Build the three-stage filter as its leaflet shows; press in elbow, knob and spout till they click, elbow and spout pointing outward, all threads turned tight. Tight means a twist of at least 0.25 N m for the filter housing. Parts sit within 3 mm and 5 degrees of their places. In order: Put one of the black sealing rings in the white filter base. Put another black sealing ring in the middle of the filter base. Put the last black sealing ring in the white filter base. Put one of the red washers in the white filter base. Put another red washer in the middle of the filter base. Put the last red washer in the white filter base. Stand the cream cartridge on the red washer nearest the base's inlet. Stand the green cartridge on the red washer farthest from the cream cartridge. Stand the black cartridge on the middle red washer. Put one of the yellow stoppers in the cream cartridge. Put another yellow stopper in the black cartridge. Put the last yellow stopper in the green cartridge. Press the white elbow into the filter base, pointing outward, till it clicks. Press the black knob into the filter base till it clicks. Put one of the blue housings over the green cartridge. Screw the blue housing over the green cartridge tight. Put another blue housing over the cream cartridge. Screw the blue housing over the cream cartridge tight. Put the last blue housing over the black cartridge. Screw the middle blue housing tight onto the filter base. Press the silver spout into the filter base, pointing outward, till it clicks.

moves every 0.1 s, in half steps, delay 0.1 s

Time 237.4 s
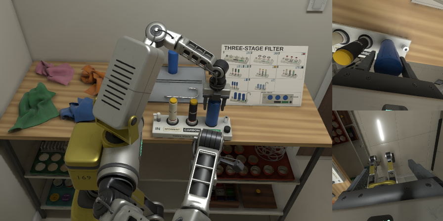C544 R534707380500600500497500400110e510665313 L560739502500600500600500491066e497662531

L500500500
hold
L500500500500504500500
L500500500502524499495
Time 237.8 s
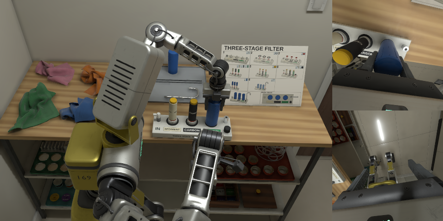C544 R534707380500600500497500400110e510665313 L561739502500600500600500490055e497662531

L500500500502552499500
L500500500502582499500
L500500500502602499500e500528517
L500500500502610499500
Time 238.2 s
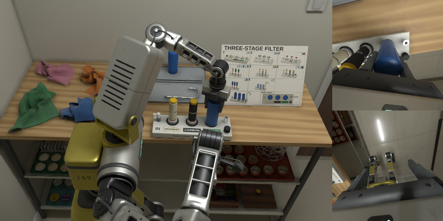C544 R533707380500600500497500400110e510665313 L560739502500600500580500440055e497666533

L502500499502612499500
L502500499502614499500
L502500499502614499500
L503500498502614499500
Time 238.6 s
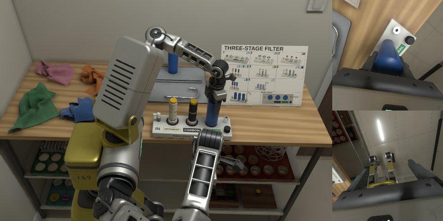C544 R533707380500600500497500400110e510665313 L560739503500600500508500400055e497670535

L502500496502612499500e502520509
L502500496502612499500
L502500496502614499500
L501500494502614499500
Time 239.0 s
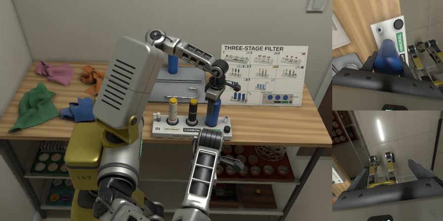C544 R534707380500600500497500400110e510665313 L560739503500600500432500427055e497674537

L502500493502614499500
L501500494502614499500e504514505
L500500493502614499500
L500502493500614500500
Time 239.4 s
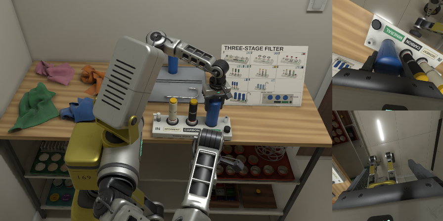C544 R534707380500600500497500400110e510665313 L561739503500600500400500502055e498677538

L500500493502614499500
L498500494502614499500
L497500492502614499500e501514504
L497500492500612500500
